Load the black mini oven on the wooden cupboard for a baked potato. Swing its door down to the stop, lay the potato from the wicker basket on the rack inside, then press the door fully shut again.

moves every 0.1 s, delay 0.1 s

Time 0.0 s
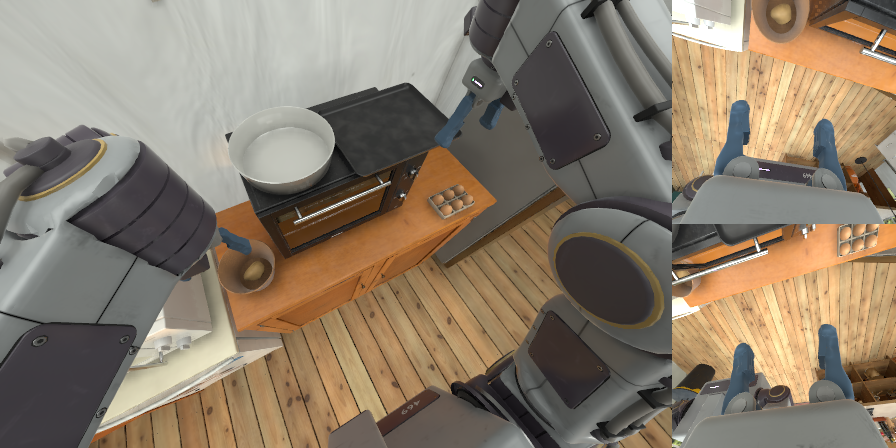C563 R548560321500600500589500545072e547529261 L455579277500600500589500545072e458530218

hold
B500501496
B499504486
B497508472
B496513457
B495517445
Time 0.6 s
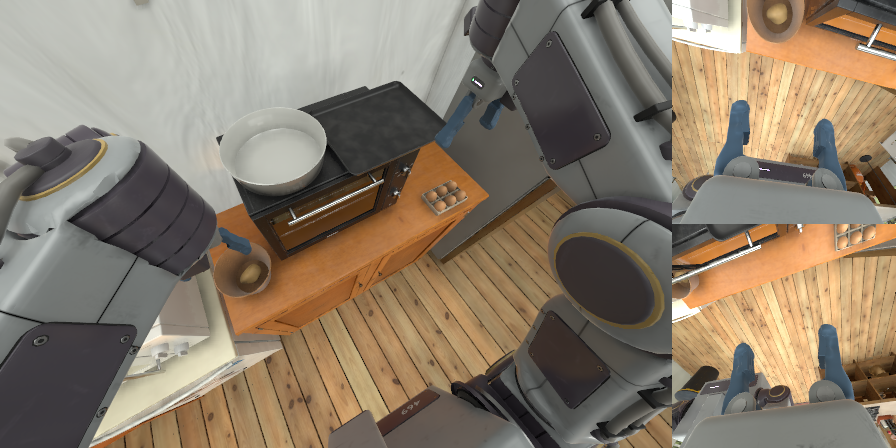C563 R555561316500600500590500544072e553530257 L462581273500600500590500544072e464532214

B495519435
B494521428
B494522424
B494523423
B495522425
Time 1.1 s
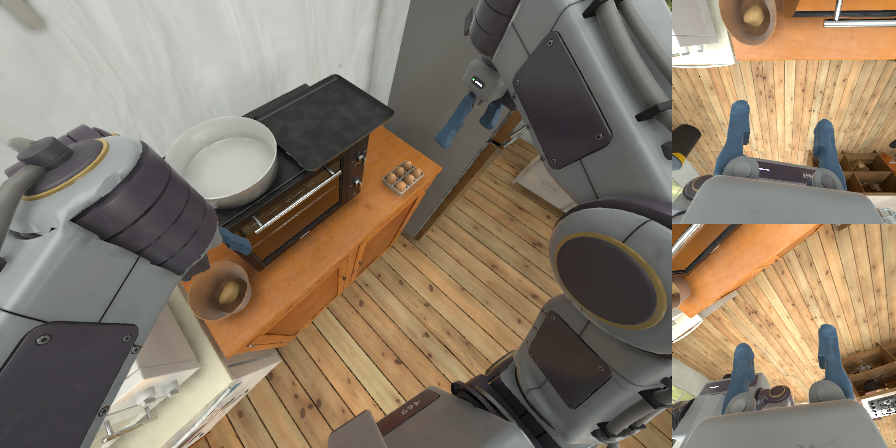C563 R545562319500600500591500542072e541531261 L451582278500600500591500542072e453533218

B495521430
B495519438
B495516448
B496512460
B498507473
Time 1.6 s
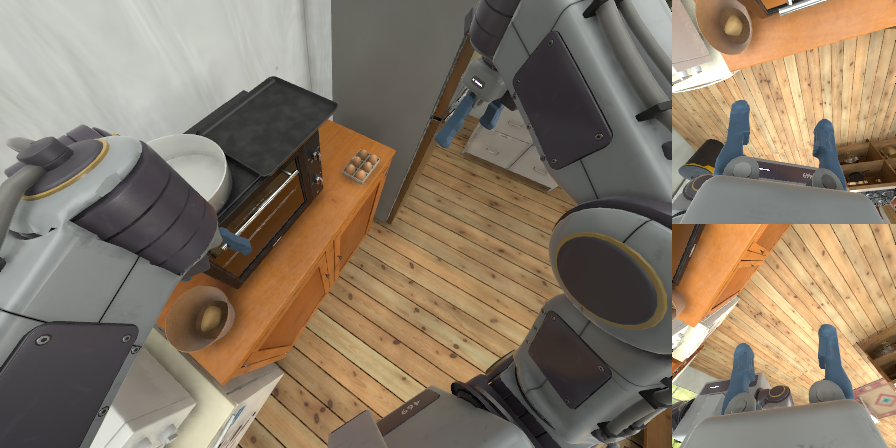C563 R550565318500600500590500544072e547534259 L456585276500600500590500544072e458536216

B499503488
hold
hold
hold
hold
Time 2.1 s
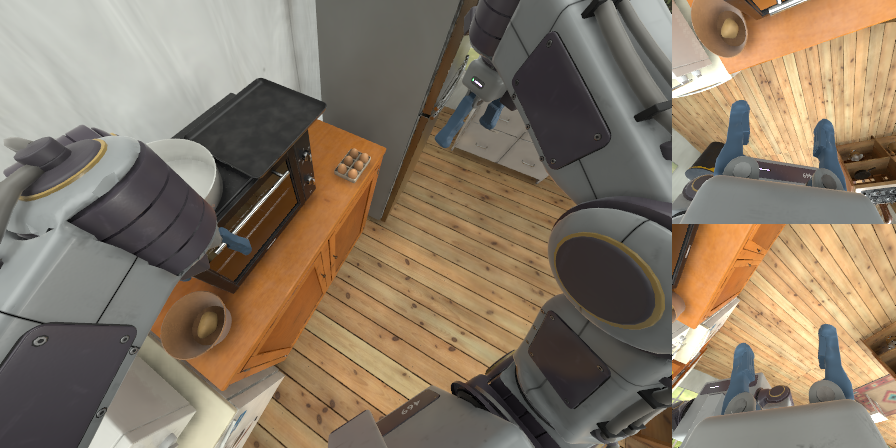C563 R549565319500600500589500545072e547534259 L456585275500600500589500545072e458536216

R491506500501503502464 L494509495500502500500
R480512500502507505500 L488518489499504500500e473498489
R469519500504511508500e516499505 L481529483499507500500e460499484
R462523500504513510500e530499510 L477535480499508500500
R458525499505514511500e546502517 L474539478499509500500
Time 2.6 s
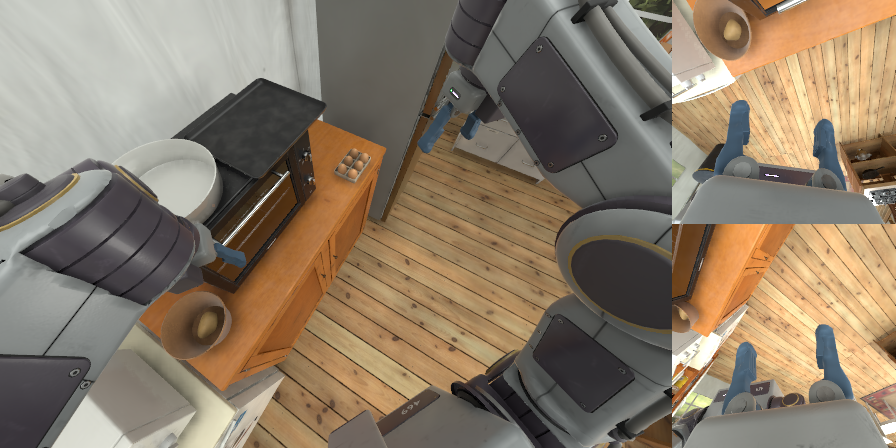C563 R541570320494600503593504537063e549534260 L451592272500600499592500540072e451536213

R456524499505515512500e555507520 L472541478499510500500
R455523499506516512500e553511520 L470544478499510500500
R452524500507517514500e543512516 L469546479499511499500
R449525500508518515500 L467548481499511499500
R448527500507518515500 L467549483499511500500
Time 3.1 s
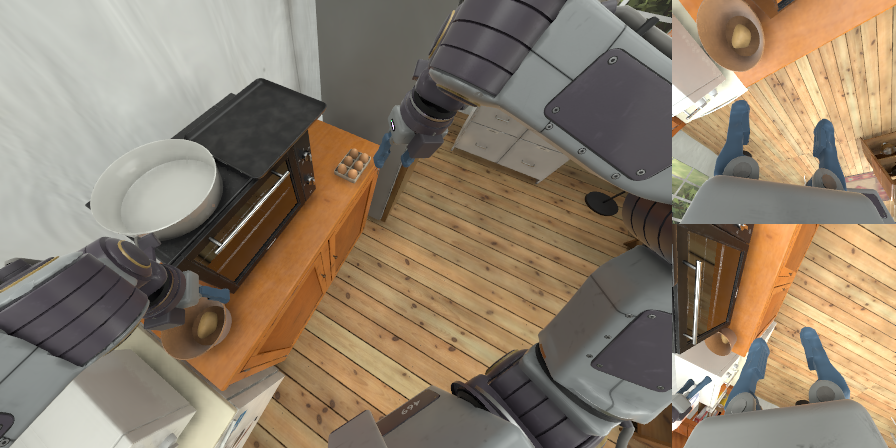C563 R522582320480597514597517515036e568537267 L438611262500600498597500526072e432540207

R449527500507517515500 L466550486499511500500
R449528500506517515500 L466550489499511500500
R450529500507517515500 L466550491499511500500
R449529500506517515500 L465550494499511501500
R450529500506517515500 L465551497499511501500
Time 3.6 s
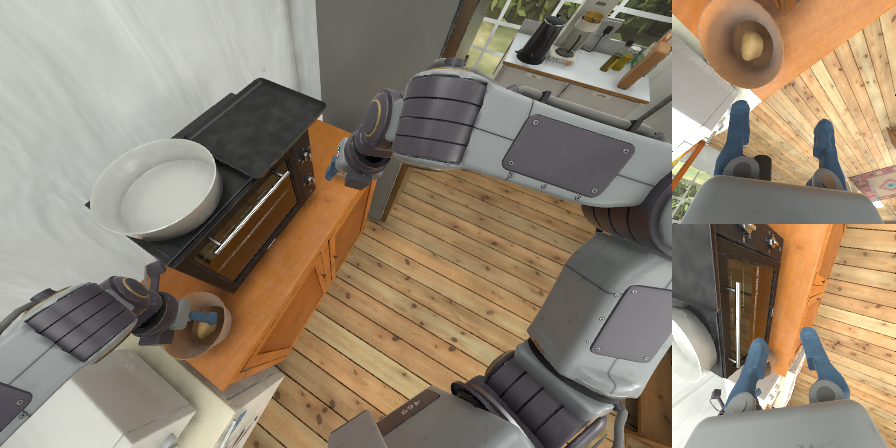C563 R500593320468589531593536493036e570543276 L424633257501600496600500509072e421548207

R450529500506517515500 L464551499499511501500
R450529499507517514500 L465550502499511500500
R450530499507517514500 L465549503499511500500
R450529500506517514500 L468544505500510501500
R452529501506517514500 L472538505500508501500
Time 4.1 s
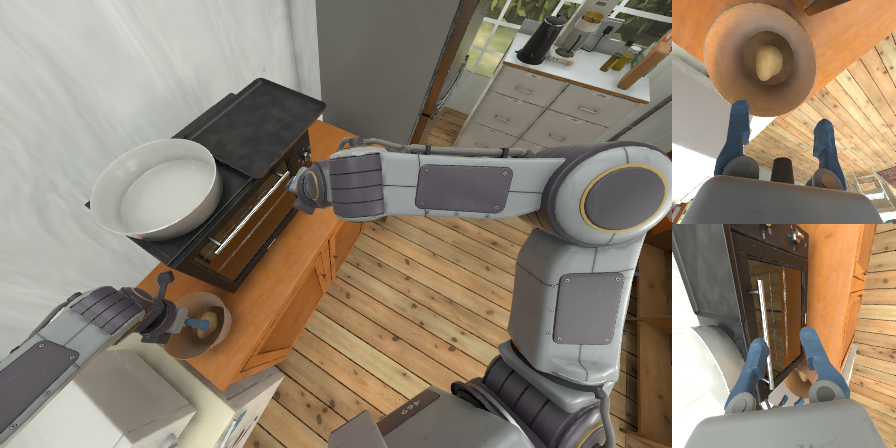C563 R479605320461578549579556474036e557548281 L409655257500600493600499493072e416560214

R456527502506515512500 L478530505500506501500
R460524503505513511500 L483523504500505501500
R468518506504510508500 L489514503
R475513508503507506500
R485508507
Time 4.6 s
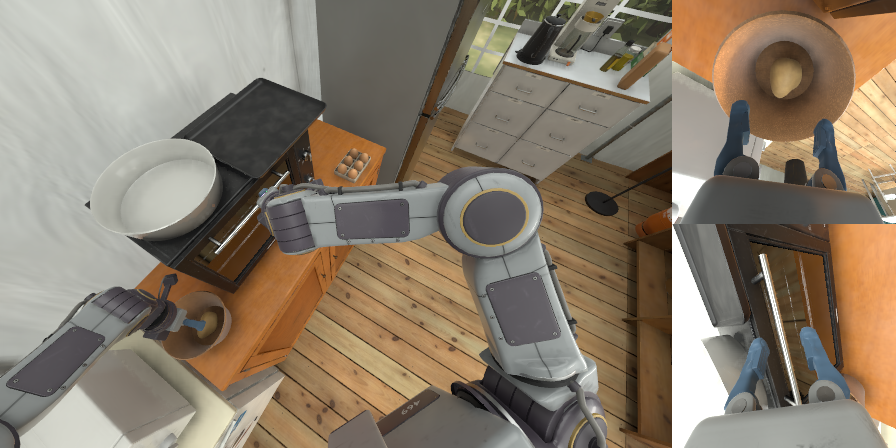C563 R461615322461568562563569464036e537556280 L401666258499600493599500484072e415570220

R492505504
hold
hold
L500500500
hold
R498505505
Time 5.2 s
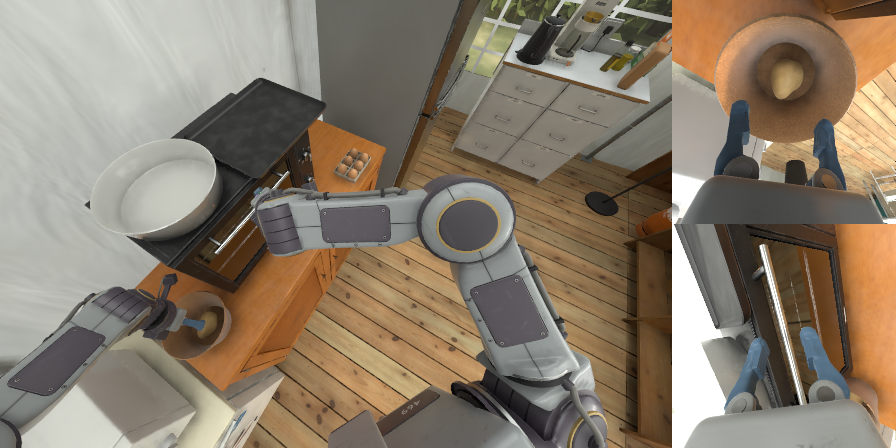C563 R458617323461567564561571464036e533558280 L401666259499600493599500484072e415570220

R494510510
R491516516
R489519518
R490518518
R491515515
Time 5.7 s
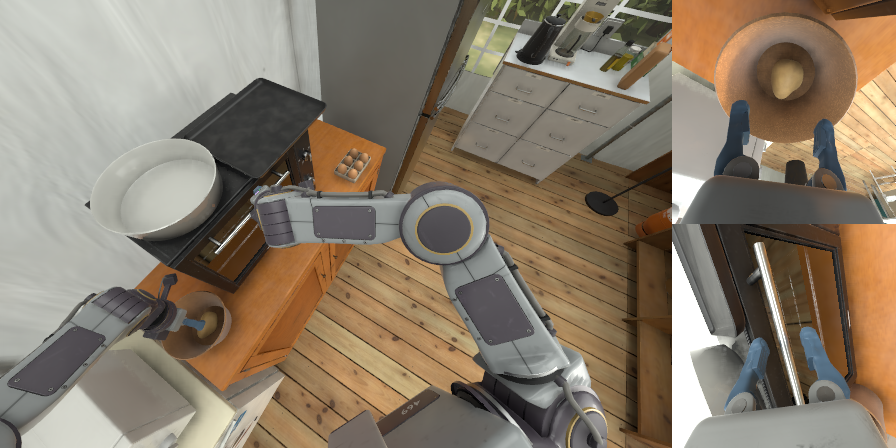C563 R455623329461567563561570463036e529564281 L401666259499600493599500484072e415570220

R494510509
hold
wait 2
R500500500500500500478
hold
hold
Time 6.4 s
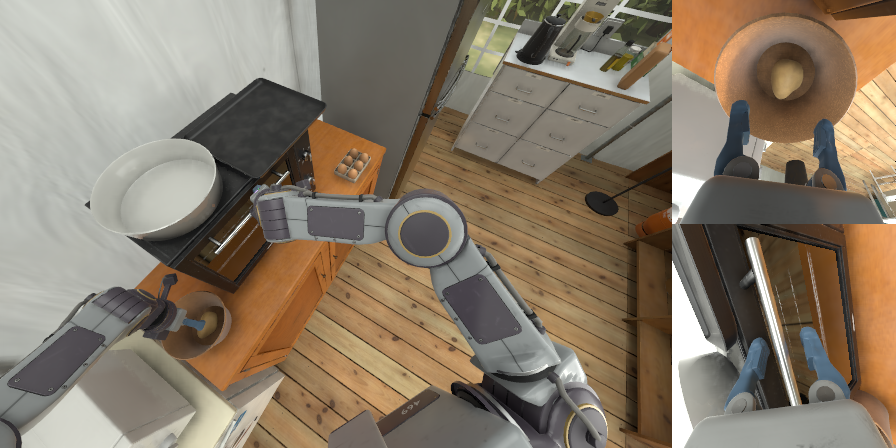C563 R454626331461567564561571463036e527567281 L401666259499600493599500484072e415570220

hold
hold
hold
hold
R504501498501500501500
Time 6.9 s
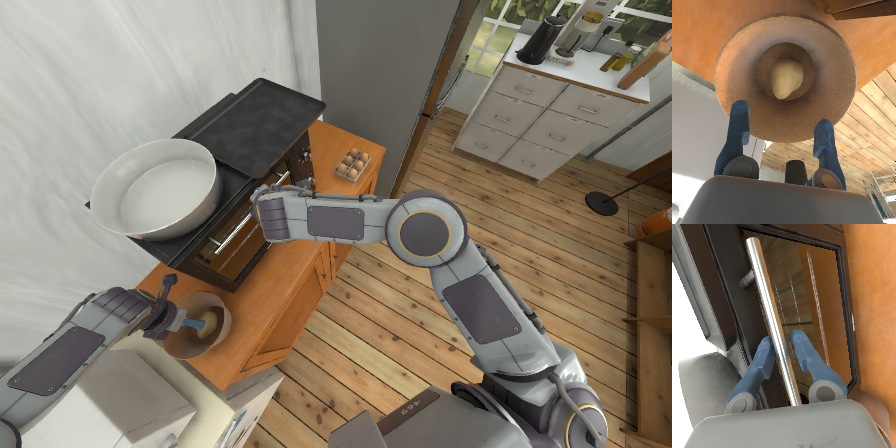C563 R454626331461567564561570463014e527567281 L401666259499600493599500484072e415570220

R510503494501500502500
R519506489502500504500
R527509484502500505500
R535515479503500506500
R542520475504500507500
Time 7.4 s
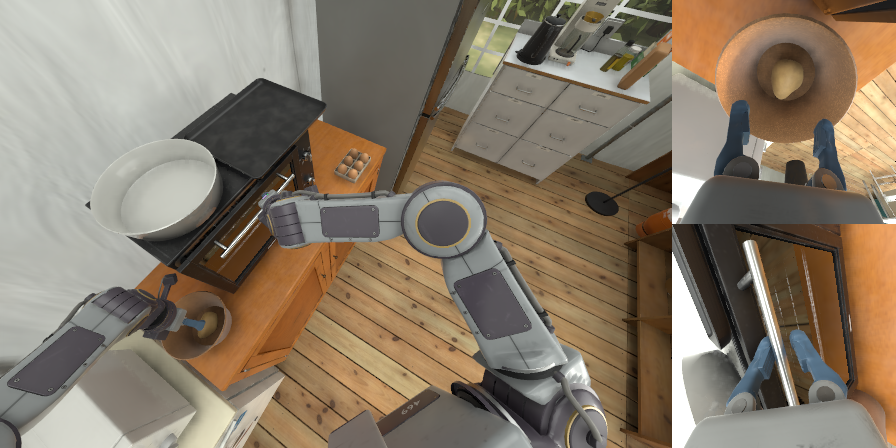C563 R460627327458563565557575466014e536563285 L401666259499600493599500484072e415570220

R546526472505500508500
R549531471505500509500e528511516
R548536471506500510500e521519516
R546540472506500510500
R542545474506500511500
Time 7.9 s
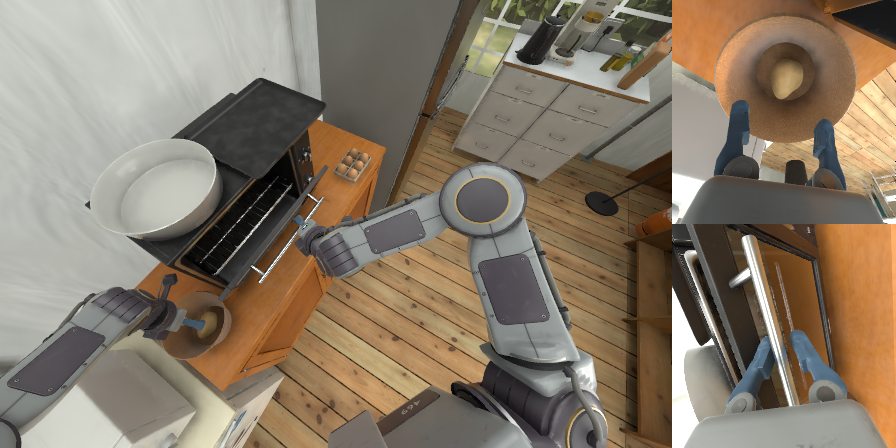C563 R478638317451552569548583472014e546566290 L401666259499600493599500484072e415570220

R540549476506501511500
R538553478506501510500
R534554481506501510500
R529556484506500510500
R525558487506500510500
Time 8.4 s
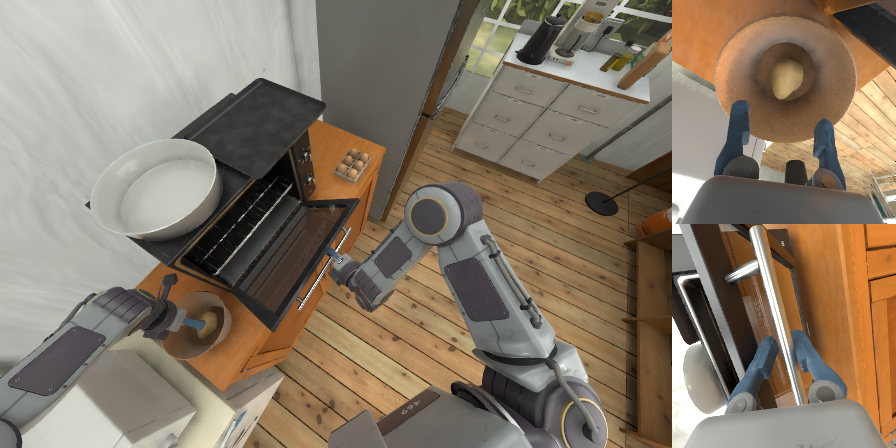C563 R495659306444537574534592479014e536578290 L401666259499600493599500484072e415570220

R520561488507500510500
R516563490507500510500
R511563492506500510500
R507560494505500509500
R503553496504501507500
